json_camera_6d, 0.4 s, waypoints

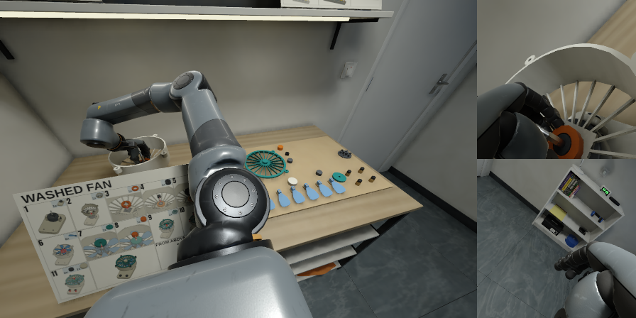R 439 380 -12, 0 77 63, 97 -15 19, 96, tips 17 -13 122, 29 106 123, 6 107 125, -18 107 121. L -413 7 688, 1 77 64, 2 64 -77, 38, tips 20 -18 124, 26 -73 125, 6 -70 125, -14 -42 56. Base. Head 76 40. Camera 552, 0 -77 -64
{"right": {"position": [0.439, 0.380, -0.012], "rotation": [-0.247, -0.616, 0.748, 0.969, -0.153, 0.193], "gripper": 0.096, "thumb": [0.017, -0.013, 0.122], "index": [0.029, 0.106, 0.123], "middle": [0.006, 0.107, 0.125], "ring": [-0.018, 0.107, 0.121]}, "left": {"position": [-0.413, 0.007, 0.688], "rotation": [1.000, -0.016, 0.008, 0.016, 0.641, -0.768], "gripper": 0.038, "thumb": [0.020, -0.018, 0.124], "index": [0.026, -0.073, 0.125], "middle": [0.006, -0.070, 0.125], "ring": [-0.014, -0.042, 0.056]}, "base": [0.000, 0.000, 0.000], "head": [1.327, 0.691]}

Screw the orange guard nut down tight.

{"right": {"position": [0.440, 0.381, -0.013], "rotation": [-0.240, -0.619, 0.748, 0.971, -0.152, 0.186], "gripper": 0.096, "thumb": [0.017, -0.013, 0.122], "index": [0.029, 0.106, 0.123], "middle": [0.006, 0.107, 0.125], "ring": [-0.018, 0.107, 0.121]}, "left": {"position": [-0.410, 0.007, 0.688], "rotation": [0.998, 0.029, -0.061, -0.066, 0.640, -0.766], "gripper": 0.023, "thumb": [0.016, -0.032, 0.121], "index": [0.025, -0.063, 0.122], "middle": [0.006, -0.062, 0.122], "ring": [-0.013, -0.043, 0.056]}, "base": [0.000, 0.000, -0.001], "head": [1.327, 0.691]}
